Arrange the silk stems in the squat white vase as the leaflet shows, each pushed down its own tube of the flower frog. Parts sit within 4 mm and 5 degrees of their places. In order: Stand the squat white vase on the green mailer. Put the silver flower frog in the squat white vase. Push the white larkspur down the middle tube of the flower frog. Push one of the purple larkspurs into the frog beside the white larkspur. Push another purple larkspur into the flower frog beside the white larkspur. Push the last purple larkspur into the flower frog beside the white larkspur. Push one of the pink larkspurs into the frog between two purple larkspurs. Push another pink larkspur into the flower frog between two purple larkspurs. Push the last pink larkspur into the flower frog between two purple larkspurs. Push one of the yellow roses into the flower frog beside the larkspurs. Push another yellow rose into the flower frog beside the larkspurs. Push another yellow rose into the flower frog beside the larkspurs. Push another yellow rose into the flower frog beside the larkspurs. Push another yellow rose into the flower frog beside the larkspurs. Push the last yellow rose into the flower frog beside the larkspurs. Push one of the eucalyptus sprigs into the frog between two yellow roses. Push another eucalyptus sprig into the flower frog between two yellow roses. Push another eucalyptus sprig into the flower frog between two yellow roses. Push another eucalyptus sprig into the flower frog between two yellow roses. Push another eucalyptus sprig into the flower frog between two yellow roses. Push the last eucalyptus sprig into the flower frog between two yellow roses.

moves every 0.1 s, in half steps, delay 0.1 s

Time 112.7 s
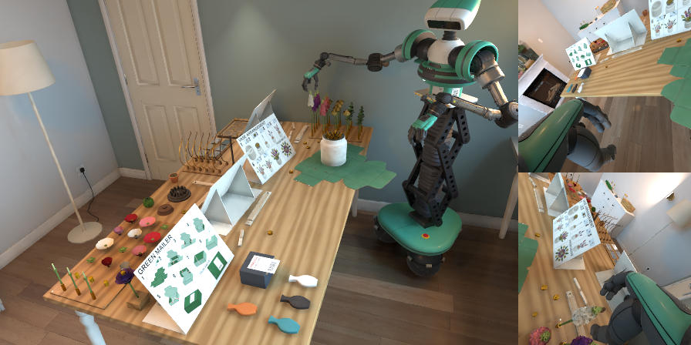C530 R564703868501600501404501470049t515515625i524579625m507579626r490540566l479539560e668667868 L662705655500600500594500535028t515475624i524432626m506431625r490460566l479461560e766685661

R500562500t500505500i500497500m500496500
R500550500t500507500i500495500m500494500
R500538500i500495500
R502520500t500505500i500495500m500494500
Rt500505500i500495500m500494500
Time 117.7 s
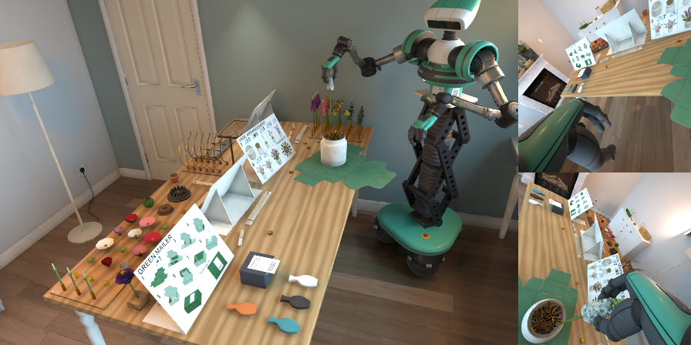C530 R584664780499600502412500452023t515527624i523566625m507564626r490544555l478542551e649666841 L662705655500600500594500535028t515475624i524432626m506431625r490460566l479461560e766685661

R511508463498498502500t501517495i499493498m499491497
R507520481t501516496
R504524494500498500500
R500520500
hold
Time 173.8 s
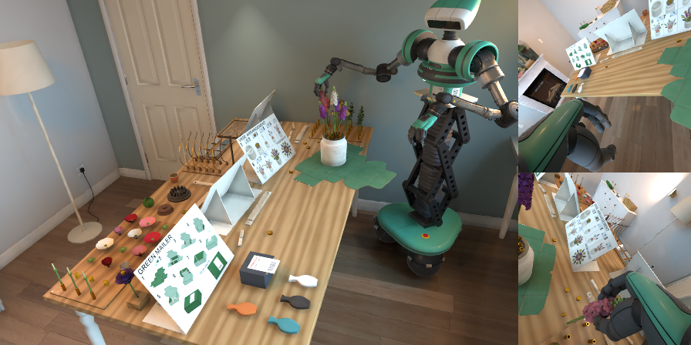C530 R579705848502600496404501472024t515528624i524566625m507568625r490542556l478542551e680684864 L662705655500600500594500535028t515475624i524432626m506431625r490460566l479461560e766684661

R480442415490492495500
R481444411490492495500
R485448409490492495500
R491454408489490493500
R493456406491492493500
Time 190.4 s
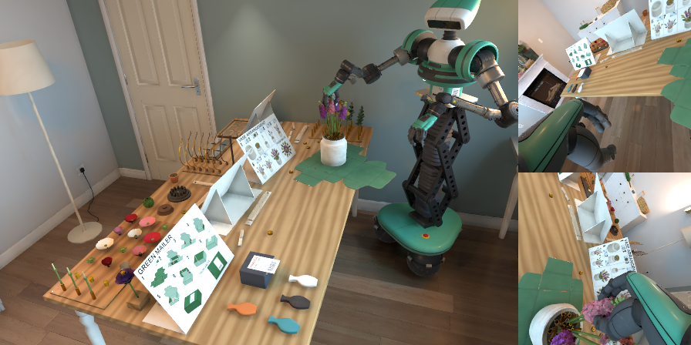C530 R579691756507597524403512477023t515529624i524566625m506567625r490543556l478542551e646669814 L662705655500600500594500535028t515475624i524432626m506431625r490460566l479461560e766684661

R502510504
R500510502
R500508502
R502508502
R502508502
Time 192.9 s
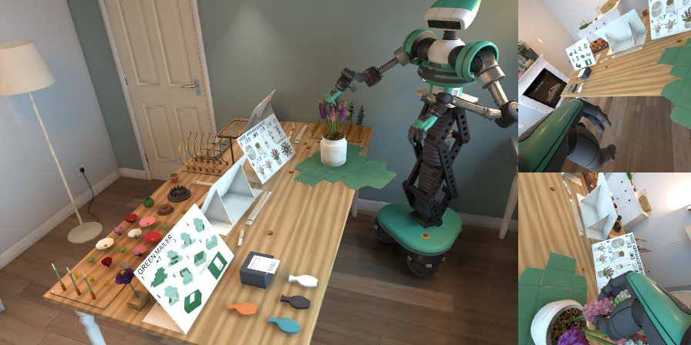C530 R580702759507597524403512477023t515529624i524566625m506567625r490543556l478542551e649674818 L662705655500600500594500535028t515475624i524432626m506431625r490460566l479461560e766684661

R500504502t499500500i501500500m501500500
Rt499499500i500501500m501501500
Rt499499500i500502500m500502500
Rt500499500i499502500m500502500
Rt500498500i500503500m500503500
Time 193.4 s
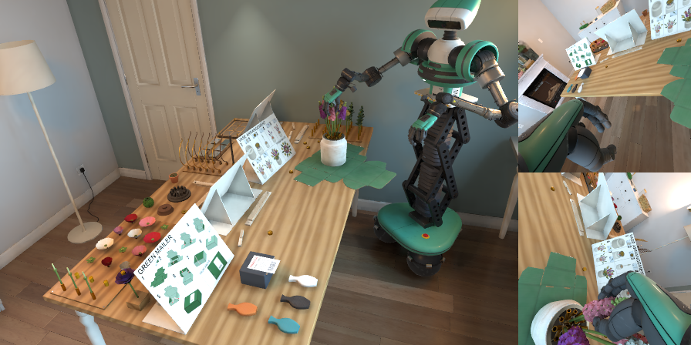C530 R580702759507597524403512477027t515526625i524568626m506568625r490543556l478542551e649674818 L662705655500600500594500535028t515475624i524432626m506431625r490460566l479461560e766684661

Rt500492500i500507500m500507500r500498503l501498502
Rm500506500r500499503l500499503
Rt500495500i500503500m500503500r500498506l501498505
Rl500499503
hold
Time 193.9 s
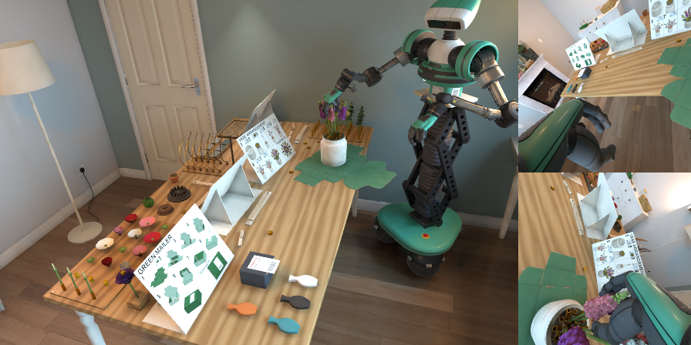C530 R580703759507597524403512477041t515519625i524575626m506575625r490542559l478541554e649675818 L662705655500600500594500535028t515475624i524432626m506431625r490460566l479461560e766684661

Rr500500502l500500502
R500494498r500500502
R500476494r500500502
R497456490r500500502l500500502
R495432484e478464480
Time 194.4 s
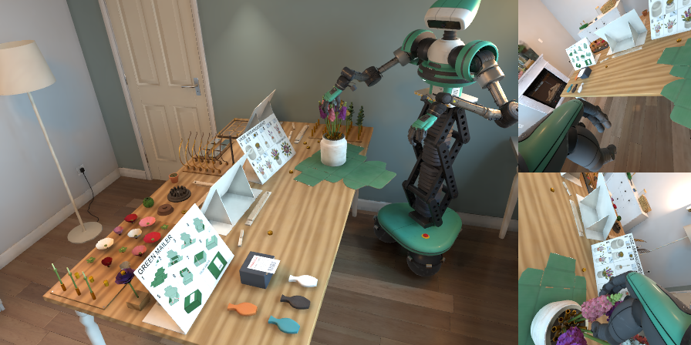C530 R580698758507597524403512477041t515519625i524575626m506575625r490541564l478540558e648673817 L662705655500600500594500535028t515475624i524432626m506431625r490460566l479461560e766684661

R493410481e474452474
R493400482498500500500r500499501l501499501e476448470
R494398494494500498500t500497500i500503500m500503500
R496404528486500501500m500504500
R500416560478498502500t500497500i500503500m500503500
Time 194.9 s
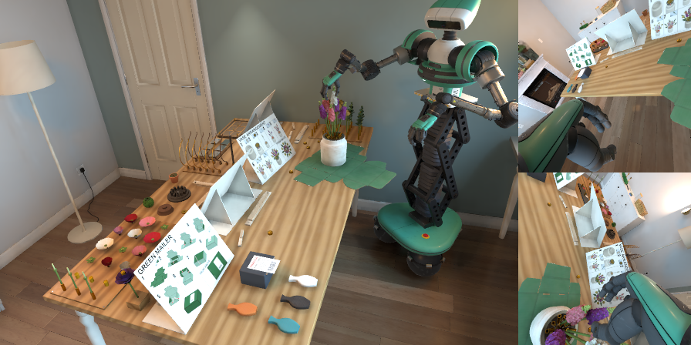C530 R578674755507598521403512477044t515518625i524576626m506576626r490540566l479539560e643662812 L662705655500600500594500535028t515475624i524432626m506431625r490460566l479461560e766684661

R500432586474496502500
R503448600476496502500
R506460606476496500500
R506468606478496500500
R506476608482496501500
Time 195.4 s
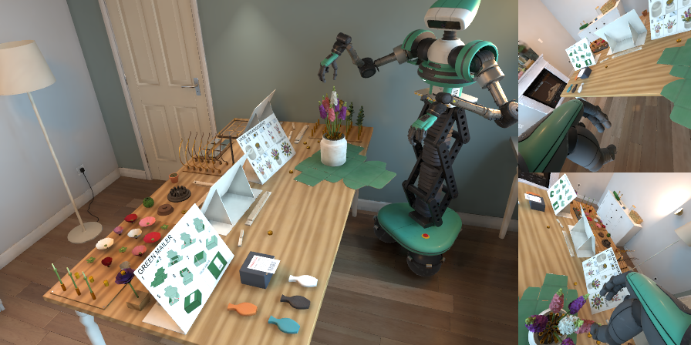C530 R579658781504600496404503471048t515516625i524578626m506578626r490540566l479539560e646664833 L662705655500600500594500535028t515475624i524432626m506431625r490460566l479461560e766684661

R508482610484498501500
R510488610486498501500
R510494610488500501500
R510502610492502501500
R512510607496502500500
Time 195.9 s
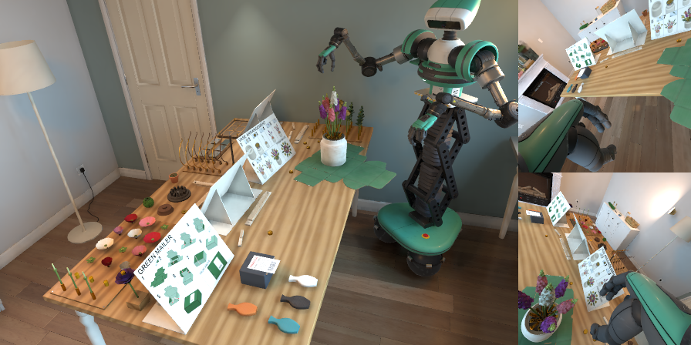C530 R581655808503599485405498470048t515516625i524578626m506578626r490540566l479539560e653668848 L662705655500600500594500535028t515475624i524432626m506431625r490460566l479461560e766684661

R514516605500502500500
R514522603502504500500
R514530603502506500500
R516538601504506500500
R515544597506506500500
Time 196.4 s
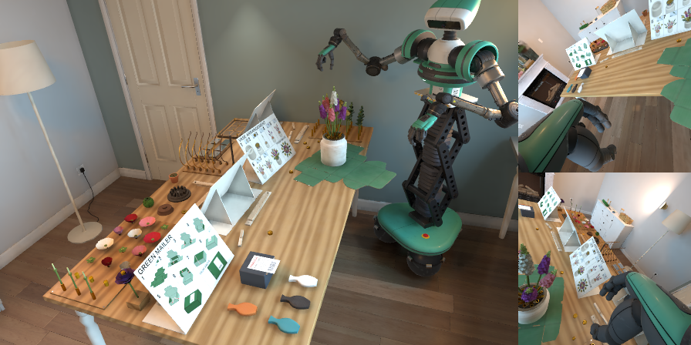C530 R584661836501599484404497473048t515516625i524578626m506578626r490540566l479539560e664671862 L662705655500600500594500535028t515475624i524432626m506431625r490460566l479461560e766684661

R517548593508506499500
R517554591508508499500
R517558587508508499500
R518562583510508499500
R518566581510510499500
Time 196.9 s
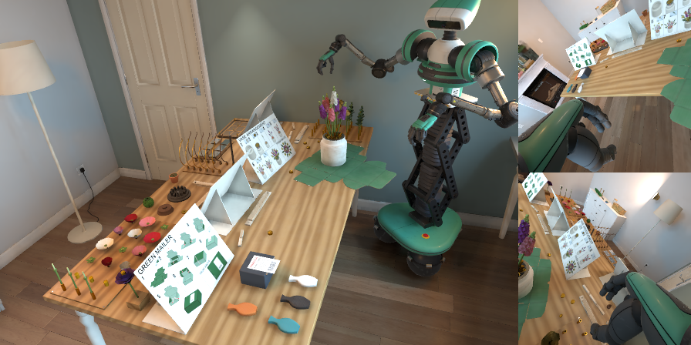C530 R588675861500600490402498479048t515516625i524578626m506578626r490540566l479539560e676677867 L662705655500600500594500535028t515475624i524432626m506431625r490460566l479461560e766684661

R518570579510510499500
R518574575510508499500
R515580569508508497500
R515582561508508499500
R514584551506506500500
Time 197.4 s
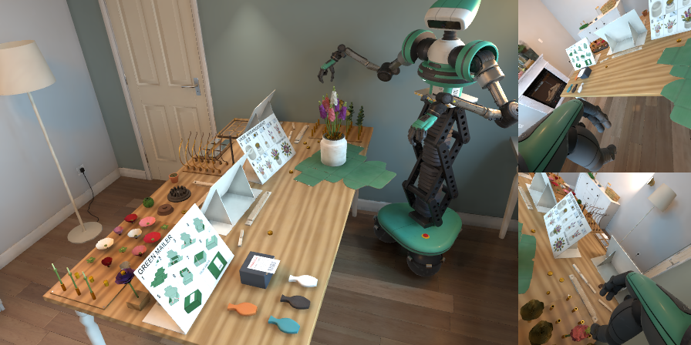C530 R593697884500600498401500488048t515516625i524578626m506578626r490540566l479539560e688685867 L662705655500600500594500535028t515475624i524432626m506431625r490460566l479461560e766684661

R511578537504506500500
R506560522504504500500
R503538508
R500518502
hold
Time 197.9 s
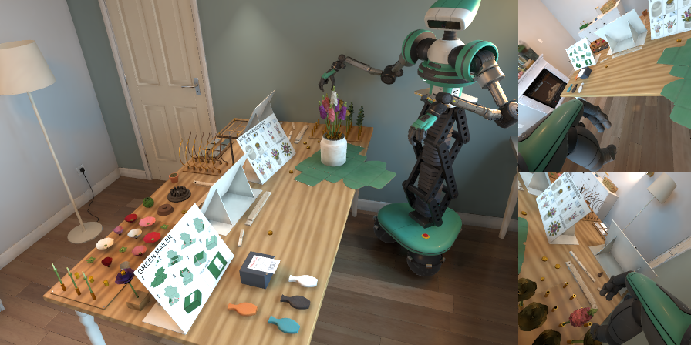C530 R594711889500600501400501491048t515516625i524578626m506578626r490540566l479539560e692688865 L662705655500600500594500535028t515475624i524432626m506431625r490460566l479461560e766684661

hold
R500514498
R500532498
R500550498
R500558498
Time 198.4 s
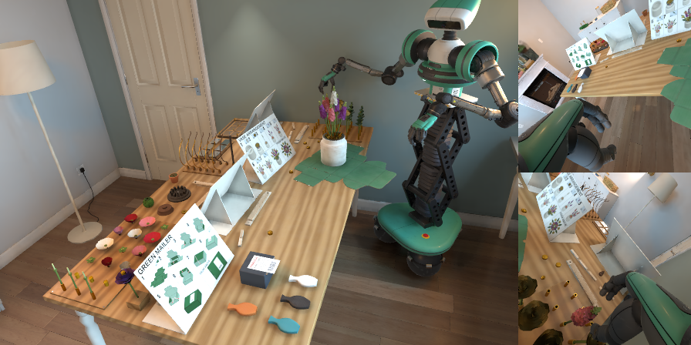C530 R594717889500600501400500491048t515516625i524578626m506578626r490540566l479539560e693690863 L662705655500600500594500535028t515475624i524432626m506431625r490460566l479461560e766684661

R500562498
R500560500t500504500i500497500m500497500
R500548500t500506500i500494500m500495500
R500536500t500506500m500495500
R500518500t500505500i500494500m500495500
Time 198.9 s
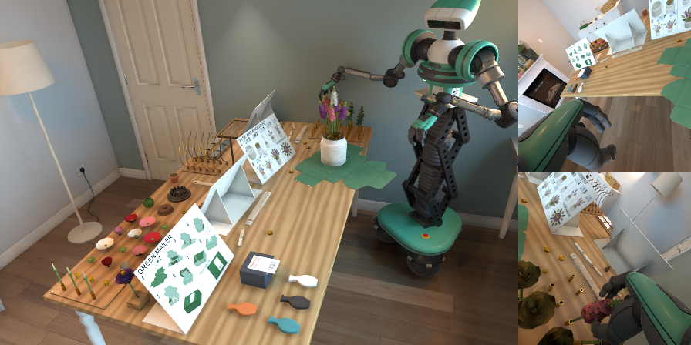C530 R594732889500600501400501491038t515521625i524573626m506574626r490540566l479539560e693693860 L662705655500600500594500535028t515475624i524432626m506431625r490460566l479461560e766684661

Rt500505500i500494500m500495500
Rt500505500i500494500m500495500
Rt500505500i500494500m500495500
Rt500505500i500494500m500495500
R500500500t500501500i500498500m500497500
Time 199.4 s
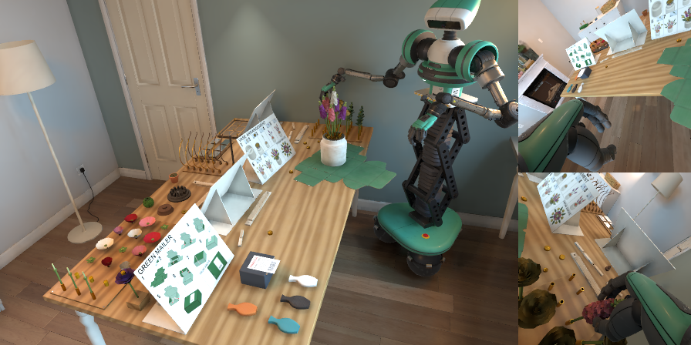C530 R594732889500600501400500491026t515526625i524565626m506567626r490540566l479539560e694693860 L662705655500600500594500535028t515475624i524432626m506431625r490460566l479461560e766684661

Rt501509497i499496498m500497498r500500499l500500499
Rt501518495i499493498m500494497r500500497l500500497
Rt502524493i498490497m499491496l501500497
R500496500t502522493i498489497m499490496r500500497
R500484500i498488496m500489496r500500497l501501497
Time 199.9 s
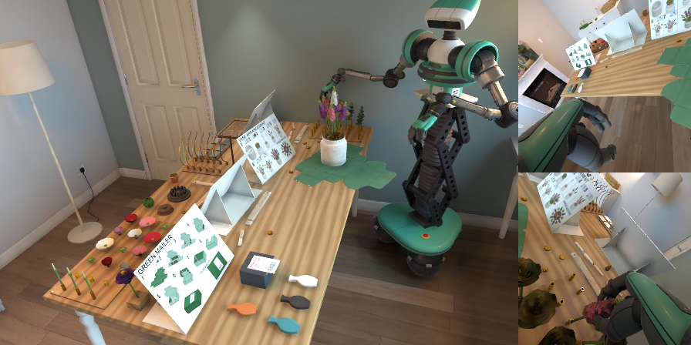C530 R594732889500600501400500491023t515528624i524565626m506567625r490540563l479539557e694693860 L662705655500600500594500535028t515475624i524432626m506431625r490460566l479461560e766684661

R500468500
R500452500r500500497l500500498
R502444500r500500497l500500498
R502452500500500500500
R500464500
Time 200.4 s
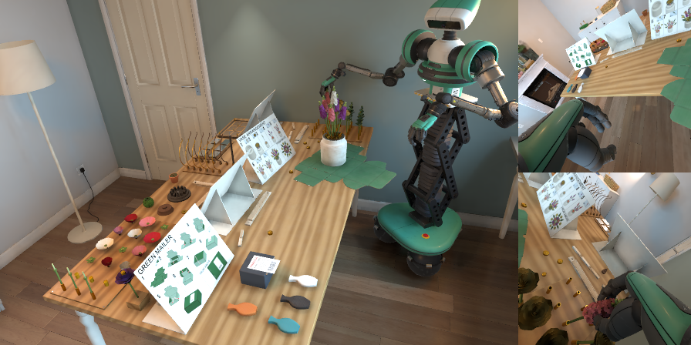C530 R594721889500600501400500491022t515528624i524564625m507567625r490540559l479540553e693691863 L662705655500600500594500535028t515475624i524432626m506431625r490460566l479461560e766684661

R498480500m499489496r500501498l500501498
hold
R500500500
Rr499501499l500501499
R500496498
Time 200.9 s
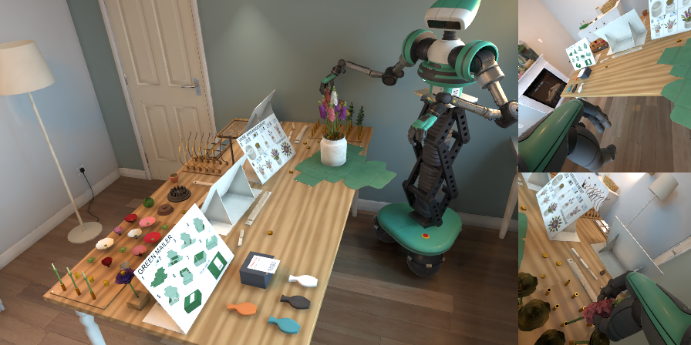C530 R594718889500600501400500491022t515528624i524564625m506567625r490541557l479541551e693690863 L662705655500600500594500535028t515475624i524432626m506431625r490460566l479461560e766684661

R499482492500496502500
R495468480500492504500i498489497r500502499
R489456455500488506500
R483452429501486508500
R483454413501484510500
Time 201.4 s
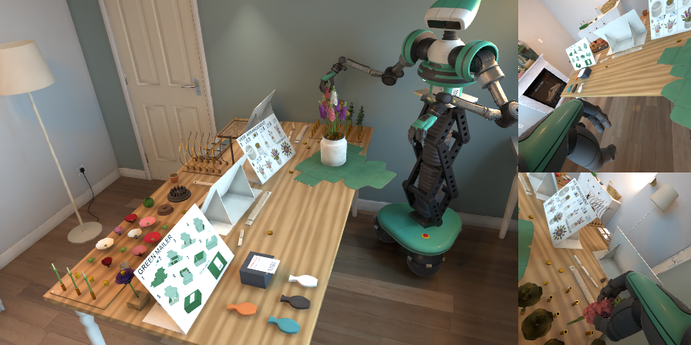C530 R591710880496600501402496483022t515528624i524564626m506567625r490543556l478541551e692690863 L662705655500600500594500535028t515475624i524432626m506431625r490460566l479461560e766684661

R485460403501484508500
R491462400498484506500
R497464400498484506500
R504468397500484504500
R512470397500484502500
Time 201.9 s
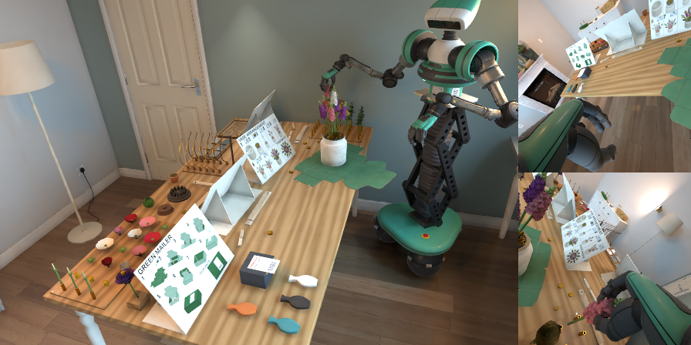C530 R590700852489599501406490468022t515528624i524564626m506567625r490543556l478541551e691693859 L662705655500600500594500535028t515475624i524432626m506431625r490460566l479461560e766684661

R521470400500484502500
R531472403500484500500
R537472405500484498500
R541472405498482498500e495508484
R541474405498482500500e491508483
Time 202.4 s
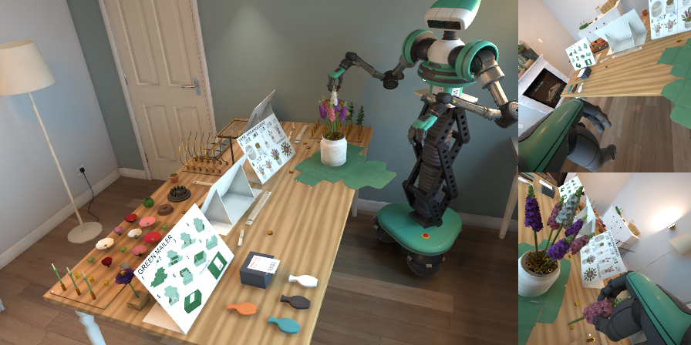C530 R599692825489599500412490453022t515528624i524564626m506567625r490543556l478541551e691695856 L662705655500600500594500535028t515475624i524432626m506431625r490460566l479461560e766684661

R539474405498482500500e487506485
R535474403500484502500
R531472399500484504500
R520472398498484506500
R510474397499484508500
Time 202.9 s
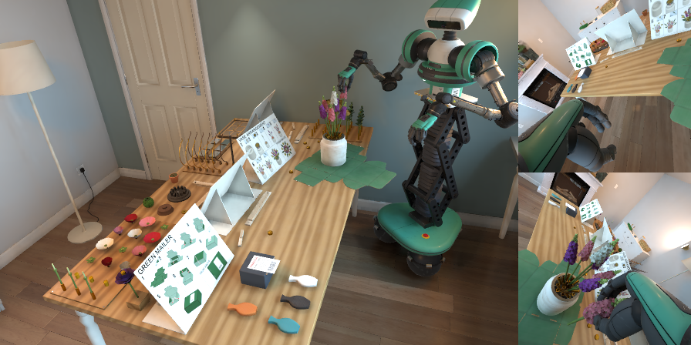C530 R609686798486599498421488440022t515528624i524564626m506567625r490543556l478541551e685695851 L662705655500600500594500535028t515475624i524432626m506431625r490460566l479461560e766685661

R503480400501484512500
R495488408501486514500e469502464
R491504427501486512500
R488518447501488510500
R488526473499492508500
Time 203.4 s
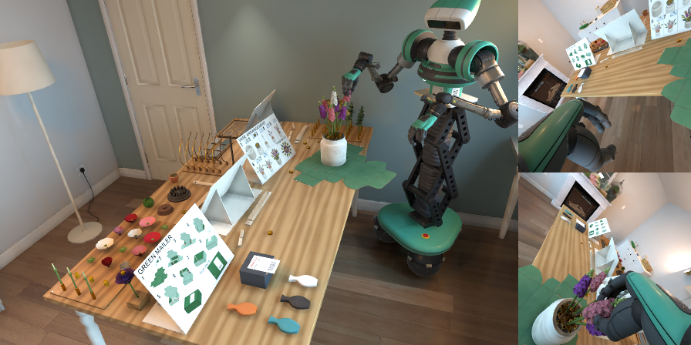C530 R608684777477597497430482431022t515528624i524564626m506567625r490543556l478541551e677695844 L662705655500600500594500535028t515475624i524432626m506431625r490460566l479461560e766684661

R491526491498496504500
R494524498500498502500
R496518500
R498510500
hold
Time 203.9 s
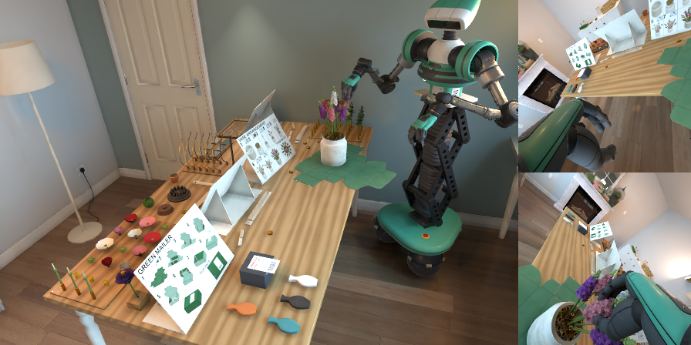C530 R606690775475597496433480429022t515528624i524564626m506567625r490543556l478541551e680696844 L662705655500600500594500535028t515475624i524432626m506431625r490460566l479461560e766684661

hold
Rt501521493
hold
R498502498
R498506496
R498510496
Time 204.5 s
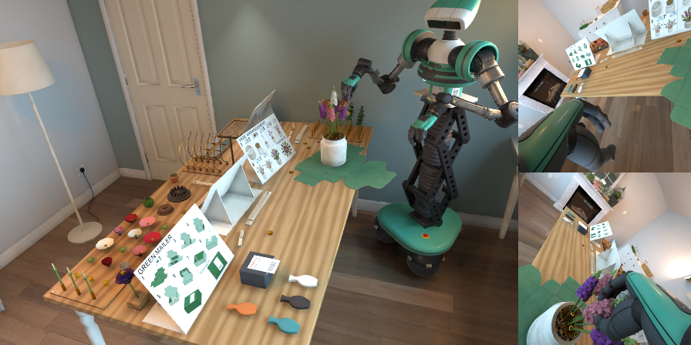C530 R606691775475597496433480429022t515528624i524564626m506567625r490543556l478541551e680697844 L662705655500600500594500535028t515475624i524432626m506431625r490460566l479461560e766684661

R498510498
R498508500
R498508500
R498508500
R498508500
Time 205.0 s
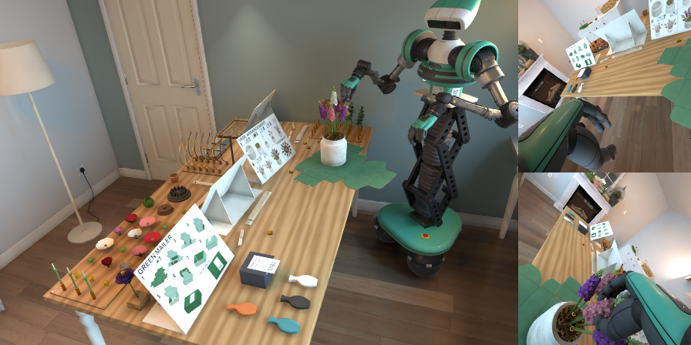C530 R605693774475597496432480429022t515528624i524564626m506567625r490543556l478541551e681697844 L662705655500600500594500535028t515475624i524432626m506431625r490460566l479461560e766684661

R498508498
R498508498
R498508500
R498510500
R498510500
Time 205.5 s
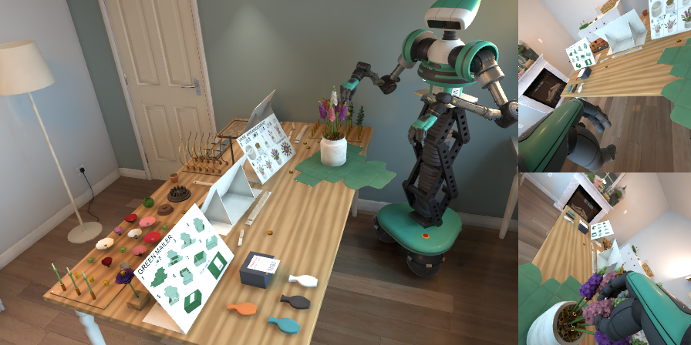C530 R604695774475597496433480429022t515528624i524564626m506567625r490543556l478541551e682697844 L662705655500600500594500535028t515475624i524432626m506431625r490460566l479461560e766684661

R498510500
R498510500
R498510500
R498510500
R498510500
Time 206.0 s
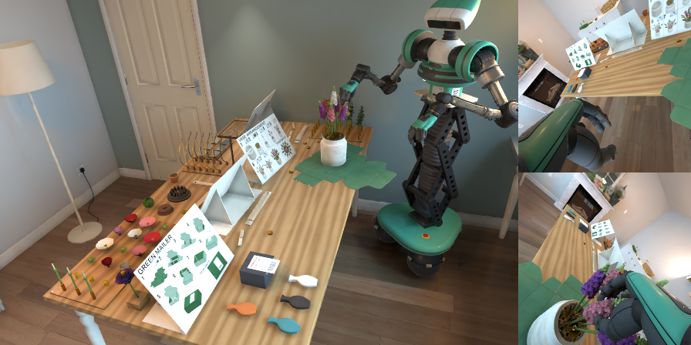C530 R604698774475597496433480429022t515528624i524564626m506567625r490543556l478541551e683698844 L662705655500600500594500535028t515475624i524432626m506431625r490460566l479461560e766684661

R498510500
R498510500
R496508500
R496508500
hold
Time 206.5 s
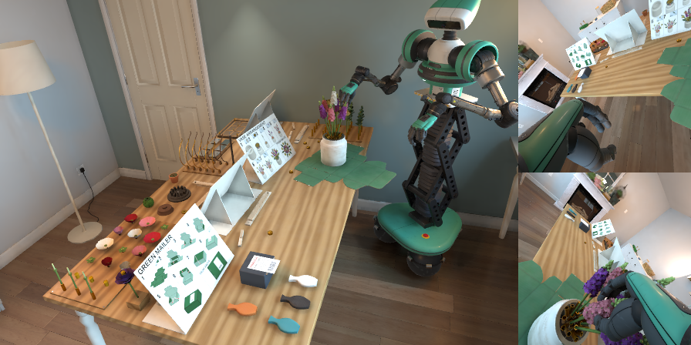C530 R603701774475597496433480429022t515528624i524564626m506567625r490543556l478541551e684698845 L662705655500600500594500535028t515475624i524432626m506431625r490460566l479461560e766684661

R500500500
hold
hold
hold
hold
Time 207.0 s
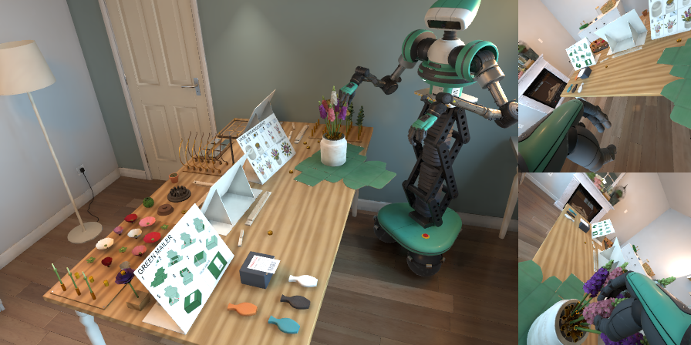C530 R603701774475597496433480429022t515528624i524564626m506567625r490543556l478541551e684698845 L662705655500600500594500535028t515475624i524432626m506431625r490460566l479461560e766684661

Rt502520494i498488496
Rt501518495i498489497m500490497
Rt500508498i499495499m500495499
R500502500t500500499i500501500m500501500
Rt500499500
Rt500499500i500502500m500502500
Rt500499500i500502500m500502500
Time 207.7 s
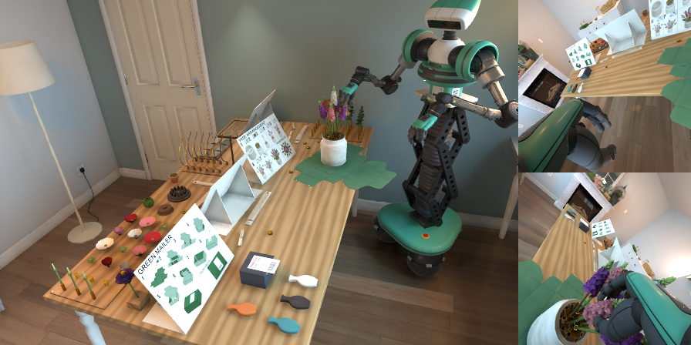C530 R603702774475597496433480429027t514526624i524566626m506568625r490543556l478541551e684698845 L662705655500600500594500535028t515475624i524432626m506431625r490460566l479461560e766684661

Rt500497500i500504500m500504500
Rt501493500i500508500m500507500r500498504l500499504
Rt501494500m500505500r500499503l500499503
Rm500502500r500498507l501498505
Rt500499500r500499504l500500503
R504488500l500500503
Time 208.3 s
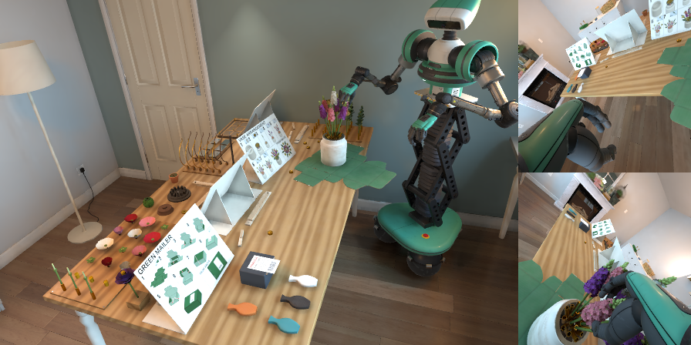C530 R603702774475597496433480429040t515519624i524574626m506575625r490541560l478540554e684698845 L662705655500600500594500535028t515475624i524432626m506431625r490460566l479461560e766684661

R508468501r500500502l500500503
R514440503r500500502l500500502
R520416502r500500502
R523410514500500496500t500494500i500506500m500506500r500500502l501500501
R522418532501498492500t500489500i500512500m500511500
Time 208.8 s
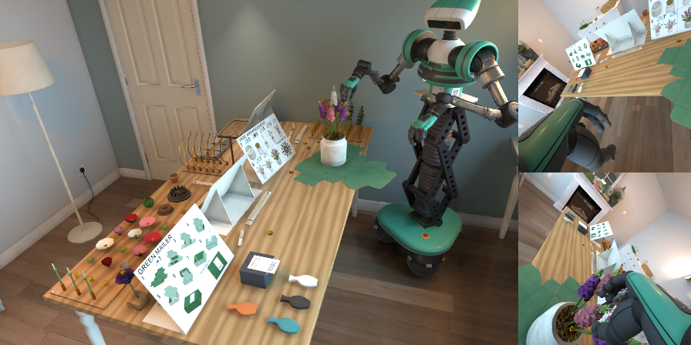C530 R606690774474597496433479429040t515519624i524574626m506575625r490540564l478540558e679696844 L662705655500600500594500535028t515475624i524432626m506431625r490460566l479461560e766684661

R519448561501498488500t500489500m500511500
R513488591503498482500l500499501
R510518608502496480500e535500540
R510532610503496482500e547506535
R510544606501498484500
